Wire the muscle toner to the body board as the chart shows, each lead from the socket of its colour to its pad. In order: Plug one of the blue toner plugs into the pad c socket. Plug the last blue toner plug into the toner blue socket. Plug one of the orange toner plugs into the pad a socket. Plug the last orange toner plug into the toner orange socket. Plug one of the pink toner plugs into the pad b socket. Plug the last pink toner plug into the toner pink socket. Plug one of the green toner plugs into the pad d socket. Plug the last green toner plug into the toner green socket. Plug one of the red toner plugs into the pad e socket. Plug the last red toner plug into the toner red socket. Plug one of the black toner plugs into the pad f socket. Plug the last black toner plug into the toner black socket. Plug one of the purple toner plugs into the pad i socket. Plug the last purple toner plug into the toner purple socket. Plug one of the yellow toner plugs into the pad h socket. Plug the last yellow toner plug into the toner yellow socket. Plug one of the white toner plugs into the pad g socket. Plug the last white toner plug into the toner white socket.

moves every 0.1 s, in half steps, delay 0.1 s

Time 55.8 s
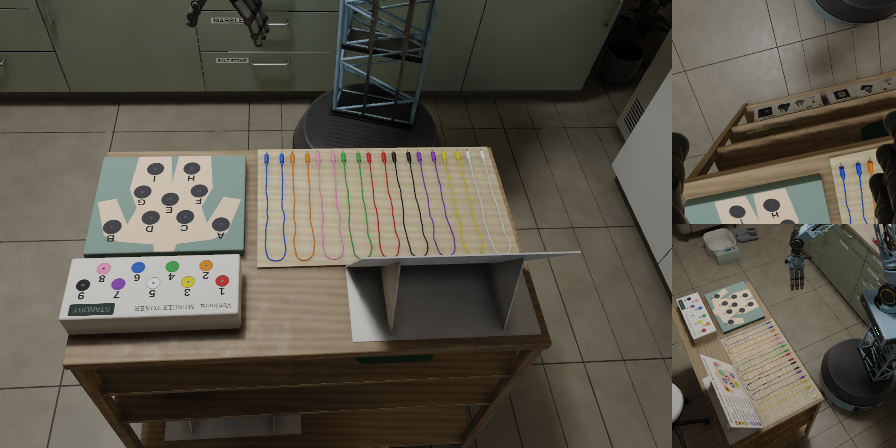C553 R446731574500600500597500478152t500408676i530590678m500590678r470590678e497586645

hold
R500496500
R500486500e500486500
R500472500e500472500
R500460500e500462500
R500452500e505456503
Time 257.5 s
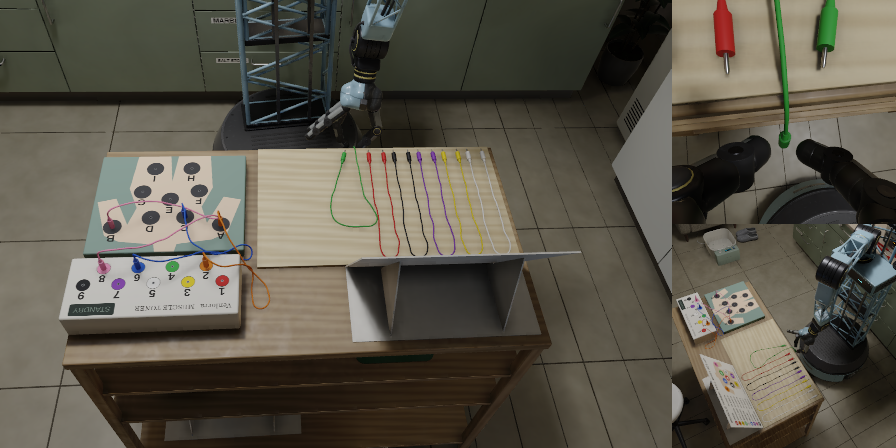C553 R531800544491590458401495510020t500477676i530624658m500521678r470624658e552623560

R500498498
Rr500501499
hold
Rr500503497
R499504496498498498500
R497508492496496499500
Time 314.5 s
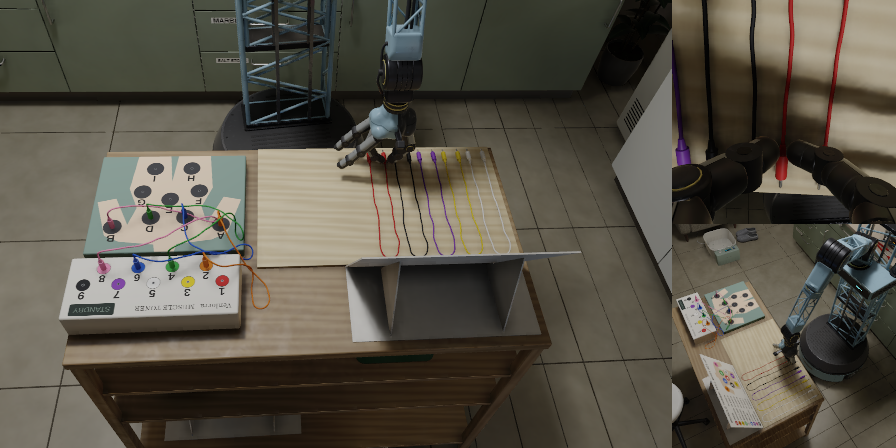C553 R551786517500600500400500493003t500485675i530619662m500512676r470622659e542612565

R490508516t500500501i500505495m500500501r500501499
R490502524t500501500i500504496m500498500r500501500
R491500532t500502499i500503498m500497499r500497503
R492502538t500503499i500499500m500495498r500493506
R494502537t500499501i500505496m500502501r500500499
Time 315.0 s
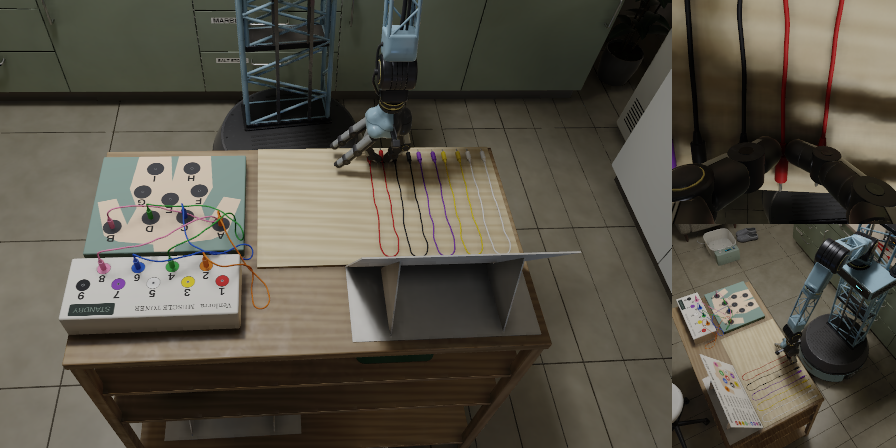C553 R549788523501600500400501493000t500486675i530619662m500510677r470622660e540611565

R496500537t500498501i500506495
R498500537t500501500i500503497m500498500r500507494
R500502535i500496503m500495498r500501499
R498502525i500493506m500495498r500498502
R499502516i500495504m500498499
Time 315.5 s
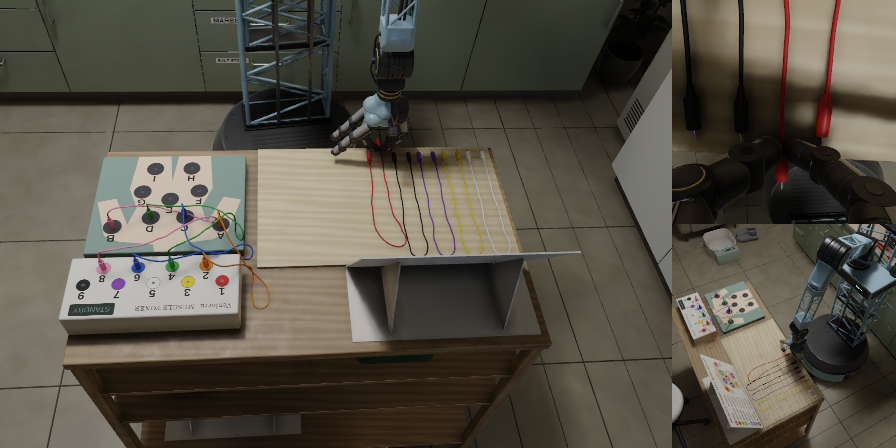C553 R548788532500600500400500493000t500486675i530621660m500510677r470619662e540609566

Rt500501500i500501499m500500501r500502499
R499500504t500499500i500504496m500502501r500503498
Rt500498500m500503500
Rt500497500m500503500
hold
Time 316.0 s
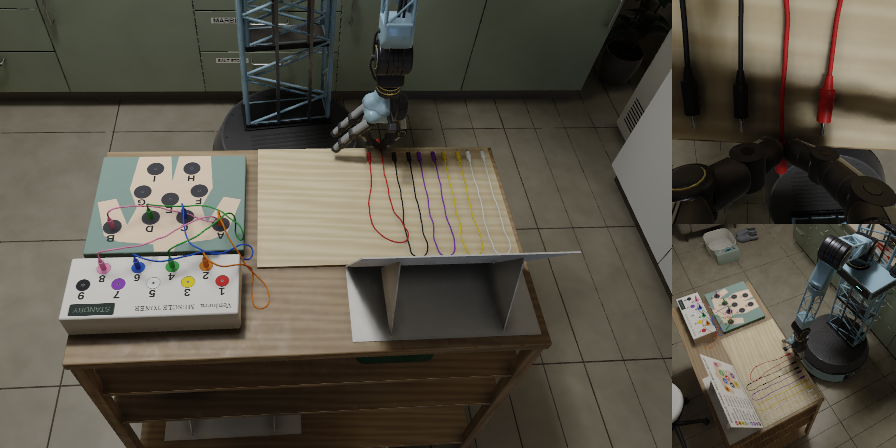C553 R548788534500600500400500493000t500487674i530621660m500510677r470618663e540608566

Rt500495500m500504500
Rt500491501i500501499m500508501r500502498
Rt500489502i500502499r500504497
Ri500502498r500505496
Rm500504501r500504496
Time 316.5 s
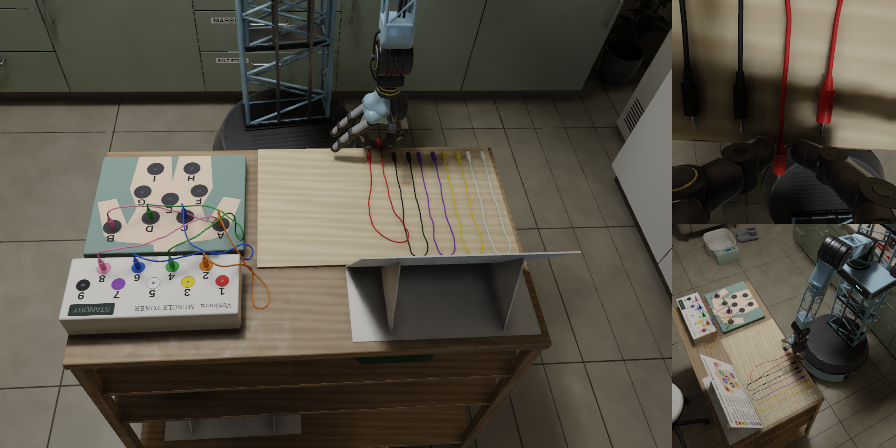C553 R548788534500600500400500493016t500479675i530624658m500518678r470621660e540608566

Rt500495501r500502498
Ri500504496r500502498
Rt500496501i500505496r500503497
Rm500502500r500505496
Rt500496501i500505496m500503500
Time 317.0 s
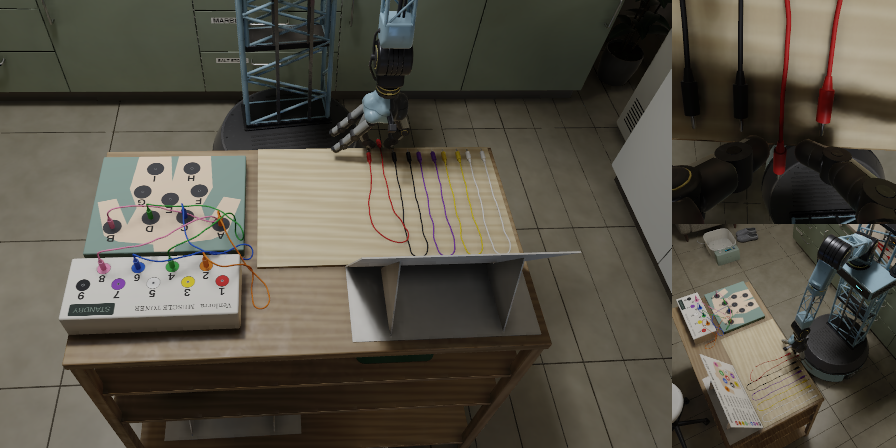C553 R548788534500600500400500493020t500475676i530622659m500519678r470621660e540608566

R501504506i500502498m500504500
R502504512m500502500r500501499
R502506522t500498501
R501510528t500501500i500501499m500497499r500499501
R500514526t500504499i500499501m500493498r500496504
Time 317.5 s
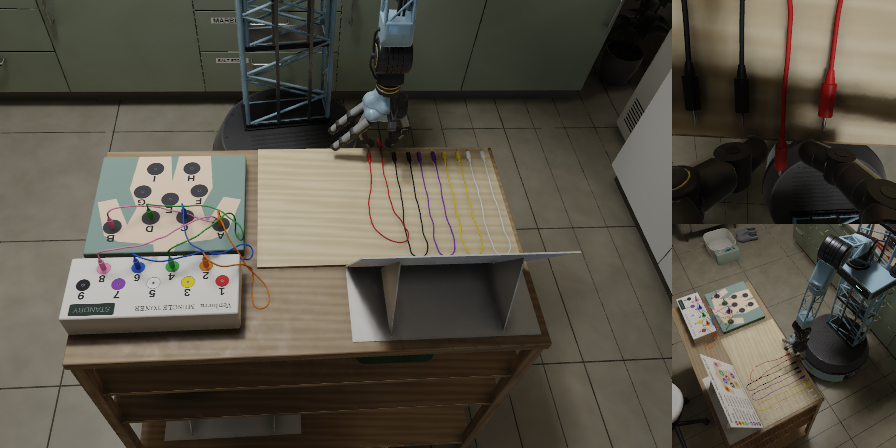C553 R548788536501600500400501493024t500475676i530623659m500522678r470625657e540608567

R500514514t500508497i500495504m500488496r500493506
R499510506t500501500i500502498m500501501r500501499
R498508502t500499501m500505502
R500504500
Rr500502498
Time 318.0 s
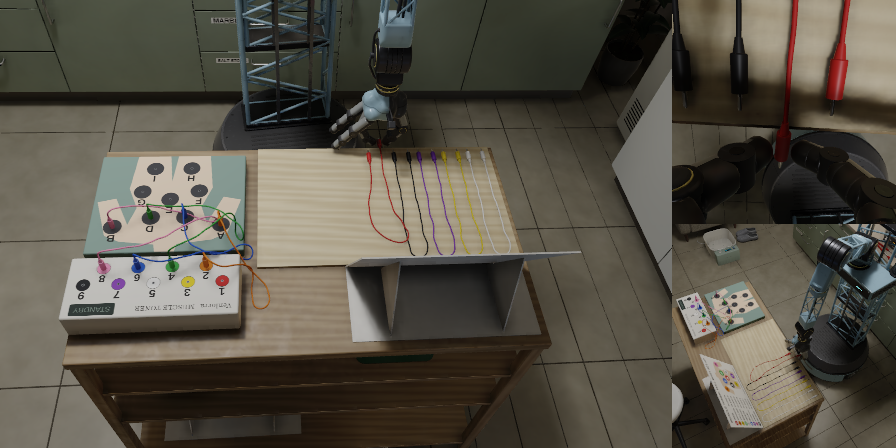C553 R548791540500600500400500493018t500477675i530623658m500519677r470624658e541610566

Rt500501500i500501499m500499500
Rt500505500m500496500
hold
Rm500496500
Rt500505500m500496500
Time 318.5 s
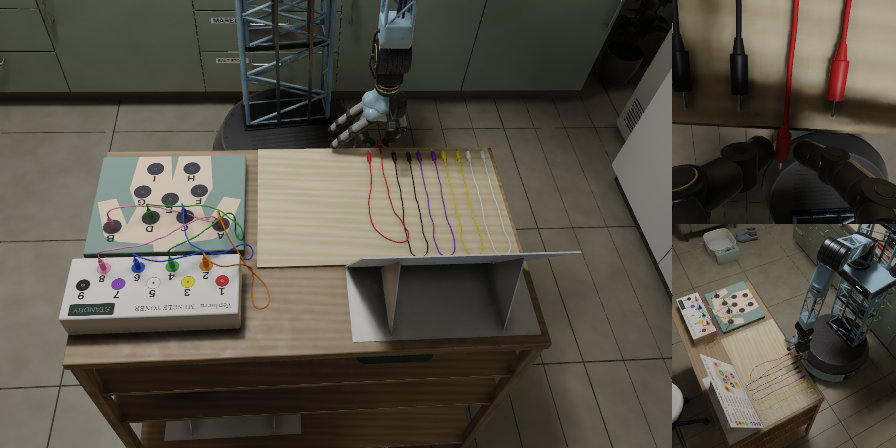C553 R548791540500600500400500493013t500481676i530624657m500517678r470625657e541610566

Rt500505500m500496500
Rm500496500
Rt500501499m500497499
Rt500503498i500496503m500493497r500496503
Rt500506497i500493506m500489495r500493506
